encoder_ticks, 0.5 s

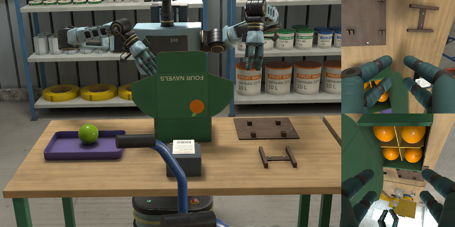R joints 106 49 -83 115 109 -62 -111, 445 -21 259, 23 62 -75, -97 8 -23, 66, tips 19 -41 131, 19 41 131, -19 41 131, -19 -41 131. L joints 140 60 -119 85 -72 90 27, 527 368 293, 30 -4 -95, 95 11 29, 15, tips 19 15 131, 19 -16 131, -19 -16 131, -19 15 131. Torso joints 602. Base. Camera 2284 209 792, -93 -9 -36, -8 100 -3
3253,2601,1109,3357,3283,1348,786,66,19,-41,131,19,41,131,-19,41,131,-19,-41,131,3637,2731,697,3013,1225,3077,2356,15,19,15,131,19,-16,131,-19,-16,131,-19,15,131,602,0,0,2048

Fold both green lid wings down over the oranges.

3252,2592,1107,3348,3281,1348,786,67,19,-41,131,19,41,131,-19,41,131,-19,-41,131,3631,2729,696,3003,1226,3073,2349,15,19,15,131,19,-16,131,-19,-16,131,-19,15,131,602,-45,-76,2022
